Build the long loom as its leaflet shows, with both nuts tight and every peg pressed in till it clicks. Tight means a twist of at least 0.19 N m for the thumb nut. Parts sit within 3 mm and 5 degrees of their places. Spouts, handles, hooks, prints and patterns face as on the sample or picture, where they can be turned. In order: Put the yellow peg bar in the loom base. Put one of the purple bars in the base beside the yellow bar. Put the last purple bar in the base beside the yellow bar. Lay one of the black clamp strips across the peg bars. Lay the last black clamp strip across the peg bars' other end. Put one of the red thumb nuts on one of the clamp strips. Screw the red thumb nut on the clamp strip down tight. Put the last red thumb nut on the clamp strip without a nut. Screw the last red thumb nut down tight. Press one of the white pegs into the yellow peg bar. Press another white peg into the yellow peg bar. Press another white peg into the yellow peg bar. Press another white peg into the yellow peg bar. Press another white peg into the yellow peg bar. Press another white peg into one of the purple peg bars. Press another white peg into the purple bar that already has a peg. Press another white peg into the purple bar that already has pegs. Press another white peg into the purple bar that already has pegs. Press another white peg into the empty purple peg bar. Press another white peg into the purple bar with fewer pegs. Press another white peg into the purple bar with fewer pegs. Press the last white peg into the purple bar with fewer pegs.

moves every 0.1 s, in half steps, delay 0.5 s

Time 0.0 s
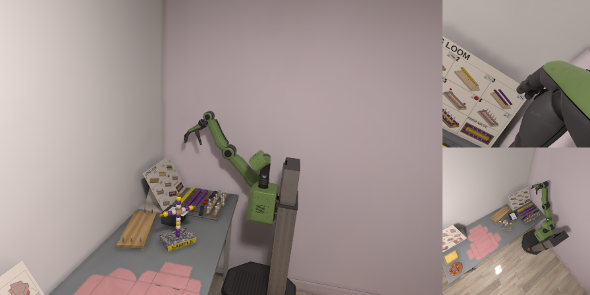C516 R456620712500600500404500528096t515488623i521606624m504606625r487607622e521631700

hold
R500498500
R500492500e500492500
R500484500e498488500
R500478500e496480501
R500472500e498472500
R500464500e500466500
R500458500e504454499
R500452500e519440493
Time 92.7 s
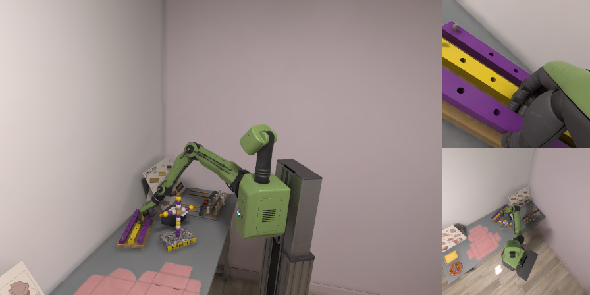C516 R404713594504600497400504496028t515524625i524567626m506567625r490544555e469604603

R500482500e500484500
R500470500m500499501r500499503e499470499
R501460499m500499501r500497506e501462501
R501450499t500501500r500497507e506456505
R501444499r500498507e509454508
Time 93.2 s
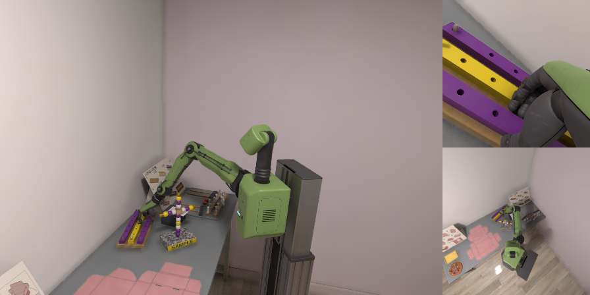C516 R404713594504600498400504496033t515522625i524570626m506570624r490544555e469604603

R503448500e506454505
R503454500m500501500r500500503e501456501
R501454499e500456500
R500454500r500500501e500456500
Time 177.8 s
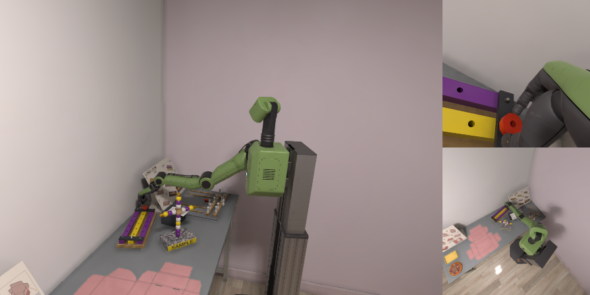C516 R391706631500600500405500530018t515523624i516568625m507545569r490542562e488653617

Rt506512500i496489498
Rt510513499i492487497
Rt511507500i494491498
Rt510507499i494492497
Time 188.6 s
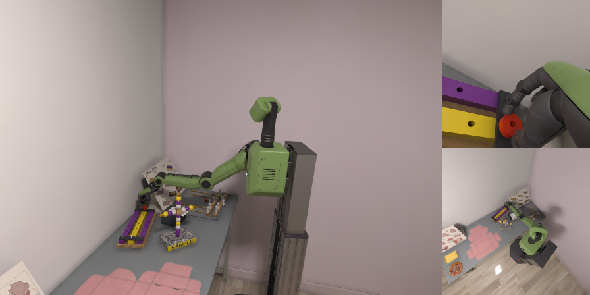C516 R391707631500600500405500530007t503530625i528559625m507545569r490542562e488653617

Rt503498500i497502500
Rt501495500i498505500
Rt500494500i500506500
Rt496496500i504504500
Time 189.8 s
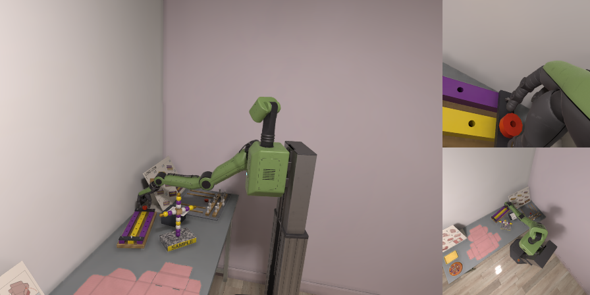C516 R391707631500600500405500530017t502523625i528566625m507545569r490542562e488653617

Rt510506499i494493497
Rt511506498i494493496
Rt512507498i493493496
Rt513508497i493493496
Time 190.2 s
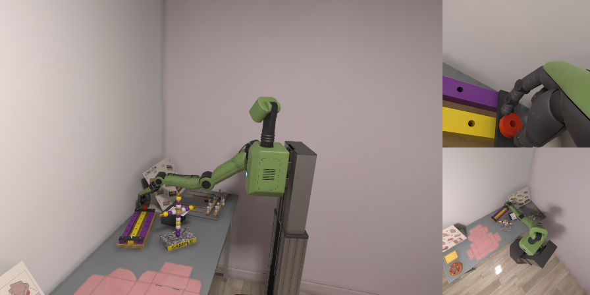C516 R391707631500600500405500530003t500533624i530557624m507545569r490542562e488653617

Rt512509497i493492496
Rt512511497i494491496
Rt510512497
Rt505499500i496502500
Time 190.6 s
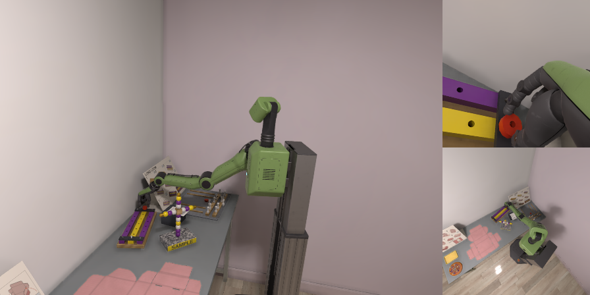C516 R391707631500600500405500530007t503530624i527560625m507545569r490542562e488653617

Rt503497500i498504501
Rt502495500i499505500
Rt499496500i502504500
Rt492498500i508501500
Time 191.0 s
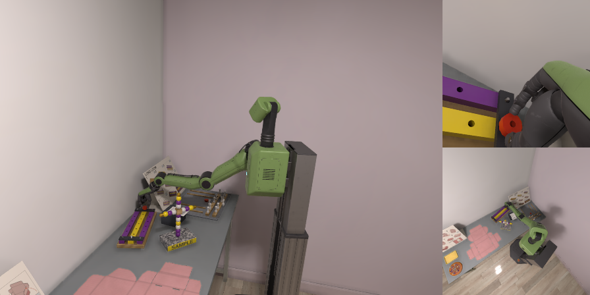C516 R391707631500600500405500530013t512526624i518564625m507545569r490542562e488653617

Rt486503500i514497500
R500500500t484508500i515492500
Rt489509500i509492500
R500500500t498510500i501490499
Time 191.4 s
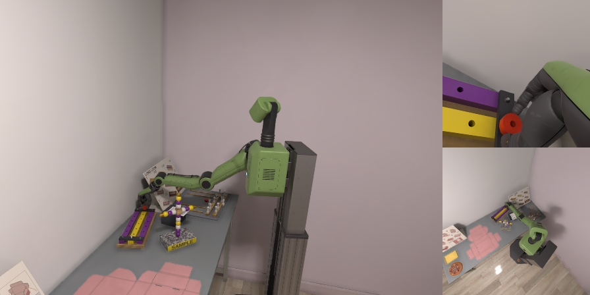C516 R391707631500600500405500530019t515522624i516568625m507545569r490542562e488653617

Rt507512499i495488497
Rt510513498i492487496
Rt511507499i494492497
hold
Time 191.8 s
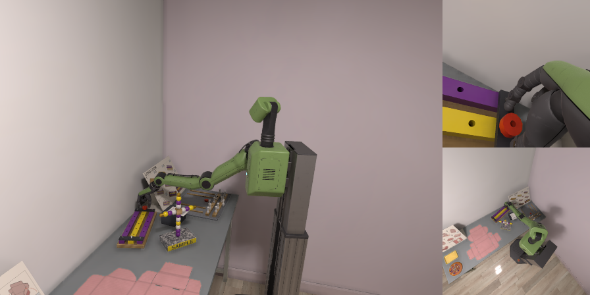C516 R391707631500600500405500530014t500525625i531565625m507545569r490542562e488653617

Rt511506499i494493497
Rt512507499i494493497
Rt513508498i493493496
Rt513509497i493492496
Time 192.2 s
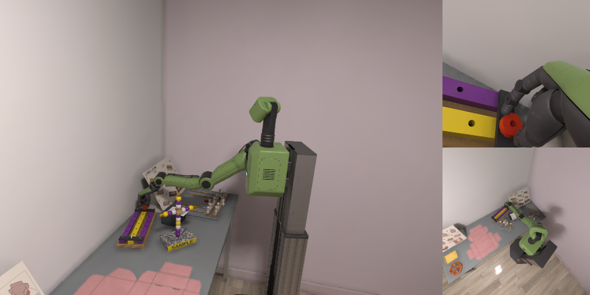C516 R391707631500600500405500530003t500533624i530558625m507545569r490542562e488653617

Rt513510497i493491496
Rt512511497i494490497
hold
Rt504499500i497502500
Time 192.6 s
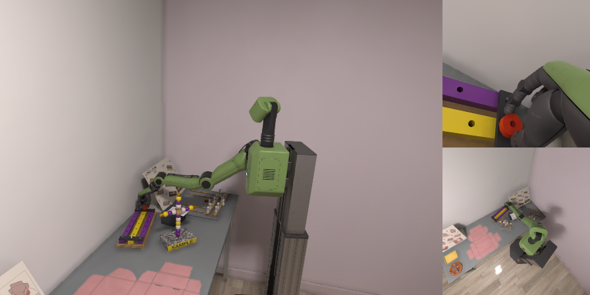C516 R391707631500600500405500530009t504529624i526561625m507545569r490542562e488653617

Rt502496500i499505500
Rt500495500
Rt495497500i505503500
Rt488501500i512498500
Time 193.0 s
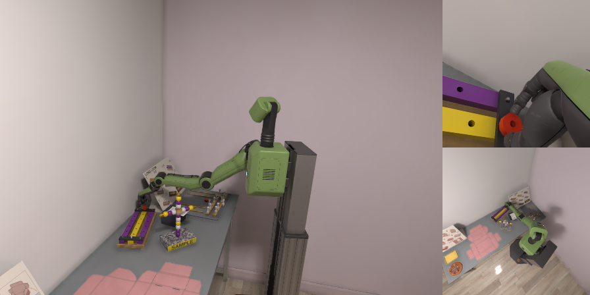C516 R391707631500600500405500530014t513525625i517564625m507545569r490542562e488653617

Rt484507500i516494500
Rt486509500i513492500
Rt495510499i505491499
Rt504512499i496489498
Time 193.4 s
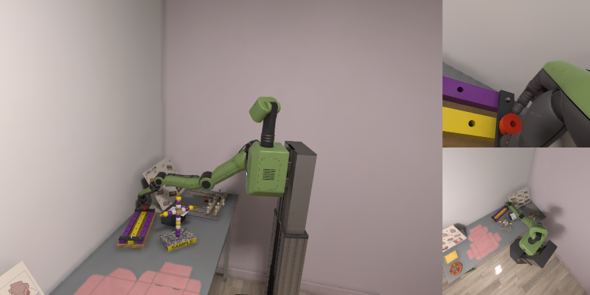C516 R391707631500600500405500530021t515521625i516569625m507545569r490542562e488653617

Rt510513498i492487496
Rt511508500
Ri494492497
Rt511507499i494492497
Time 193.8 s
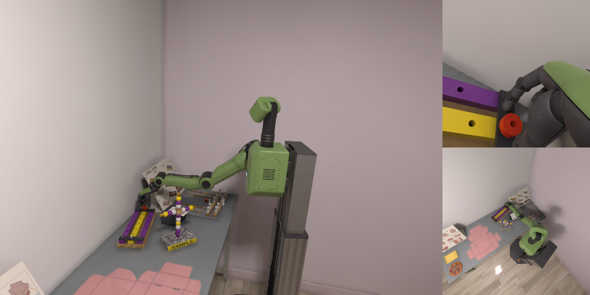C516 R391707631500600500405500530012t497527625i533563625m507545569r490542562e488653617

Rt512507498i493492496
Rt512508497i493492496
Rt513509497i493492496
Rt512510497i493491496
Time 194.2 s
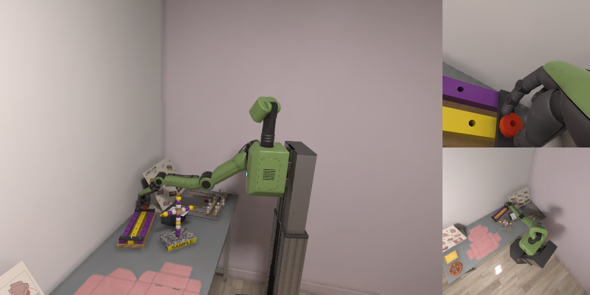C516 R392707631500600500405500530005t500532624i530558625m507545569r490542562e488653617

Rt511511497i494490497
Rt509512497i495489497
Rt503499500i496502500
Rt501496500i499504500
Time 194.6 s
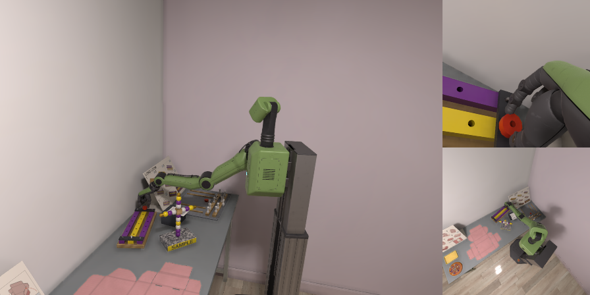C516 R391707631500600500405500530010t506528624i525562625m507545569r490542562e488653617

Rt500495500i500506500
Rt497496500i504504500
Rt490499500i509501500
Rt485504500i515495500
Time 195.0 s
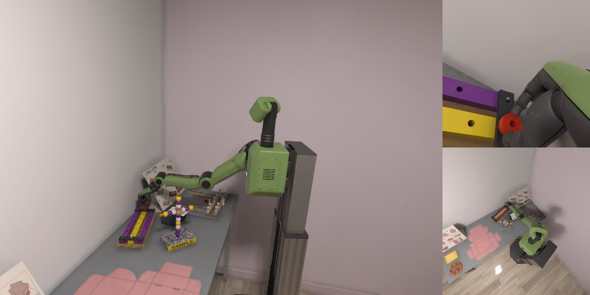C516 R391707631500600500405500530013t515526624i516564625m507545569r490542562e488653617

Rt484508500i514492500
Rt491509500i508491500
Rt501511499i500490498
Rt509513499i494488497
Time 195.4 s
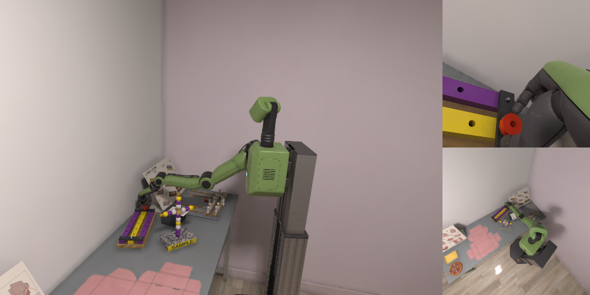C516 R391707631500600500405500530021t513521625i517570625m507545569r490542562e488653617

Rt510512498i492488496
Rt510506500i494492498
Rt510506499i494493497
Rt511506499i494493497
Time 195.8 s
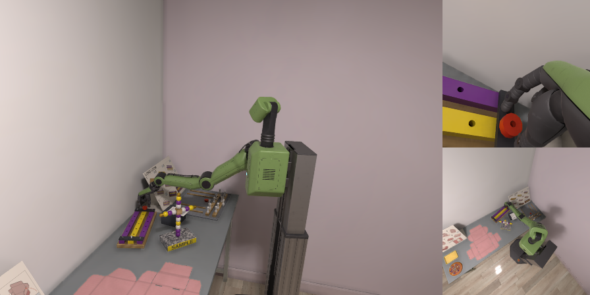C516 R391707631500600500405500530009t497528625i533561625m507545569r490542562e488653617

Rt512507498i494493496
Rt512508497i493493496
Rt512509497i493492496
Rt512510497i494491497
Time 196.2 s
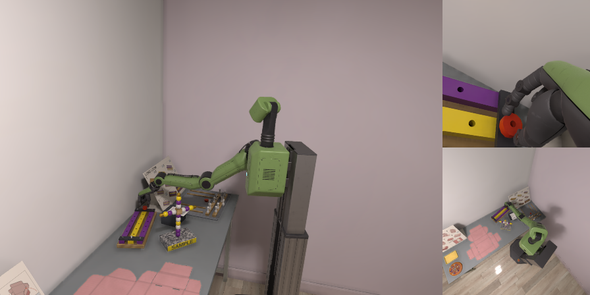C516 R391707631500600500405500530004t501532624i529558625m507545569r490542562e488653617

Rt510511497i495490497
Rt509512497
Rt503497500i497503500
Rt501494500i499506500
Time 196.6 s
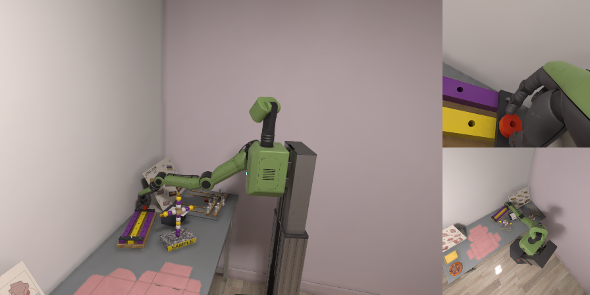C516 R391707631500600500405500530010t507528624i523562625m507545569r490542562e488653617

Rt498495500i501506500
Rt493498500i507503500
Rt486503500i513498500
Rt484507500i516493500
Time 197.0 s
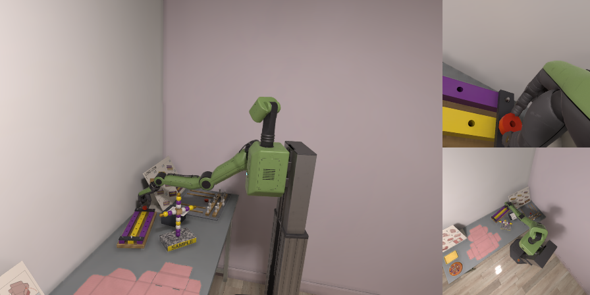C516 R391707631500600500405500530013t515526624i516564625m507545569r490542562e488653617

Rt488509500i511491500
R500500500t497510500i503490499
Rt506512499i496489498
Rt510513499i492487497
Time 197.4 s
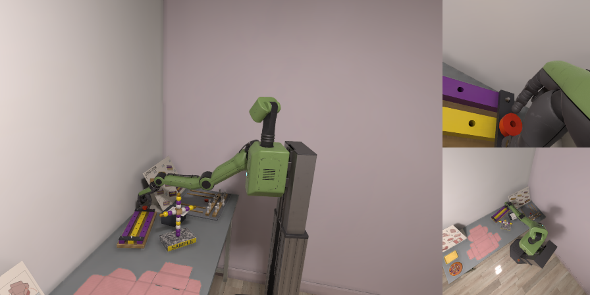C516 R392707631500600500405500530021t511521624i519570625m507545569r490542562e488653617

Rt511507499i494491497
Ri494492497
Rt511506499i494493497
Rt512507498i493493496
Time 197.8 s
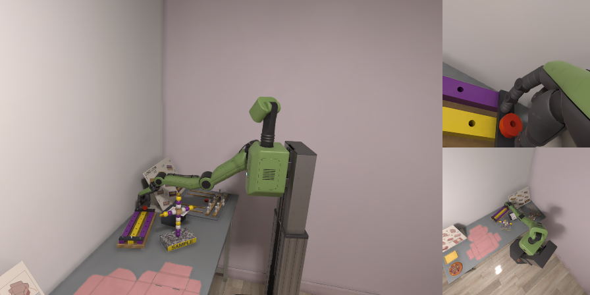C516 R391707631500600500405500530006t498531625i532559625m507545569r490542562e488653617

Rt513508498i493493496
Rt513509497i493492496
Rt512510497i493491496
Rt512511497i494490497
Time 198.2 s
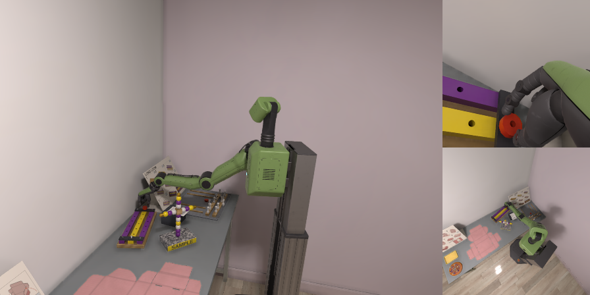C516 R391707631500600500405500530005t501531624i529558625m507545569r490542562e488653617

hold
Rt504499500i497502500
Rt502496500i498504500
Rt501495500i499505500
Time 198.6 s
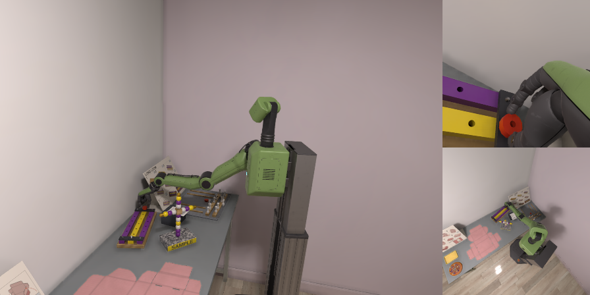C516 R391707631500600500405500530012t508527624i522563625m507545569r490542562e488653617

Rt497497500i504503500
Rt490501500i511500500
Rt484506500i515495500
Rt485509500i514492500
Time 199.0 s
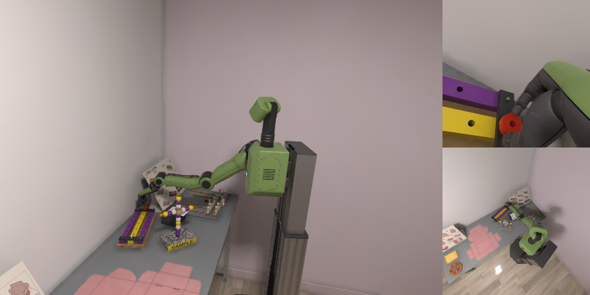C516 R391707631500600500405500530016t514524625i516566625m507545569r490542562e488653617

Rt493509499i507491499
Rt503511499i499489498
Rt509513499i493487497
Rt511508500i493490497
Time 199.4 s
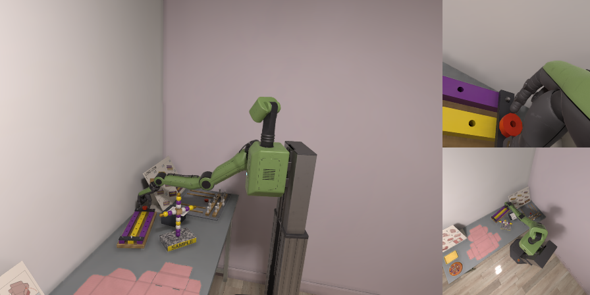C516 R391707631500600500405500530020t508521625i523569625m507545569r490542562e488653617

Rt511507500
Rt511507499i494492497
Rt511507498i493492496
Rt512508498i492493496
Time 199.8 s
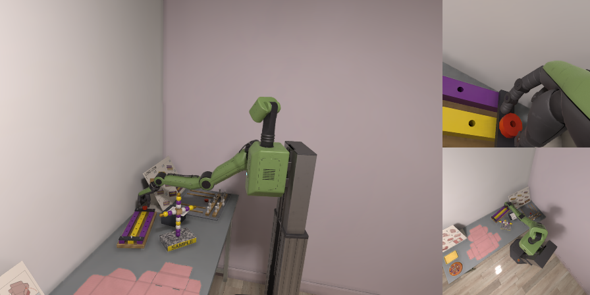C516 R392707631500600500405500530004t499532624i532558624m507545569r490542562e488653617

Rt512509497i492492496
Rt512510497i493491496
Rt511512496i494490496
Rt510512496i496489496
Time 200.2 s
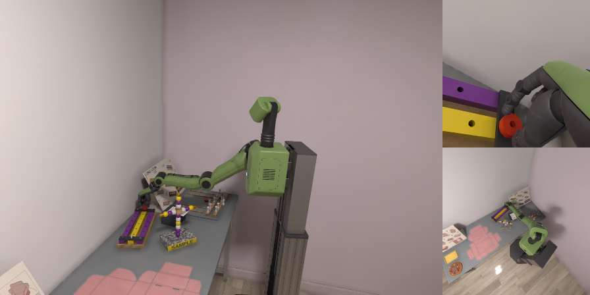C516 R391707631500600500405500530007t502530625i529559625m507545569r490542562e488653617

Rt504499500i496501500
Rt502497500i498504500
Rt500495500i499506500
Rt498496500i502504500
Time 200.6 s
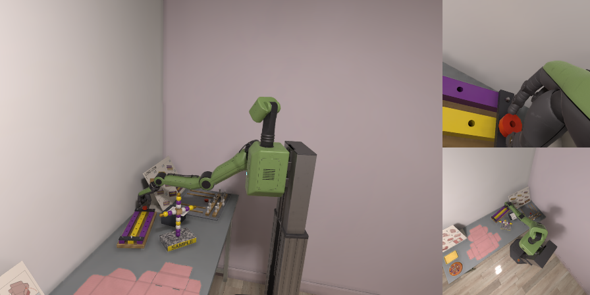C516 R391707631500600500405500530013t510526624i521563625m507545569r490542562e488653617

Rt492499500i508501500
Rt486504500i514496500
Rt484508500i515492500
Rt489509500i509492500
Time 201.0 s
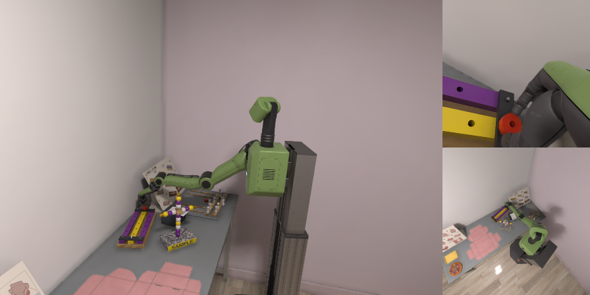C516 R391707631500600500405500530017t515523624i516567625m507545569r490542562e488653617

R500500500t498510500i501491499
Rt507512499i495488497
Rt511513498i493487496
Rt511507500i495492498
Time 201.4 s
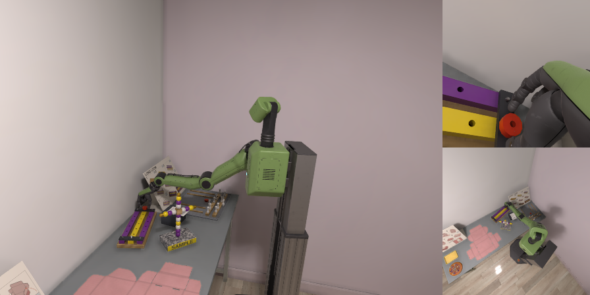C516 R391707631500600500405500530018t505523624i527567625m507545569r490542562e488653617

Rt510506500i494493498
Rt511506499i493493497
Rt512507498i493493496
Rt513507497i493493496
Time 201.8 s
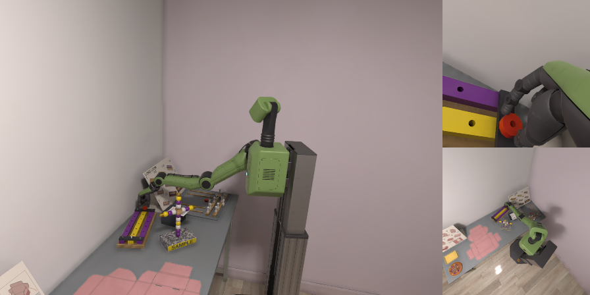C516 R391707631500600500405500530003t500533624i531557624m507545569r490542562e488653617

Rt513509497i493492496
Rt512510497i493491497
Rt510511497i494490497
Rt509512497
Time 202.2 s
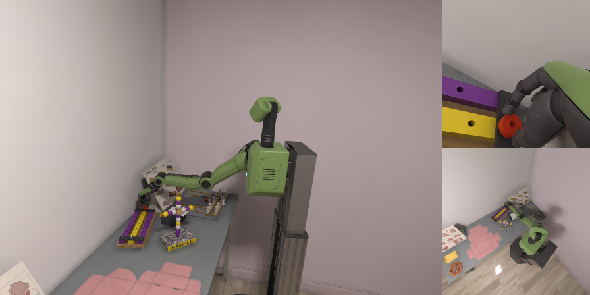C516 R391707631500600500405500530006t503530625i527559625m507545569r490542562e488653617

Rt503498500i498503500
Rt501495500i500506500
Rt500495500
Rt494497500i505503500
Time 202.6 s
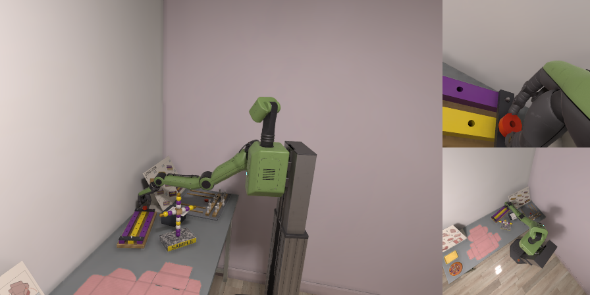C516 R391707631500600500405500530013t511526624i519563625m507545569r490542562e488653617

Rt488501500i512498500
Rt484506500i516494500
Rt486508500i512493500
Rt495510499i505491499
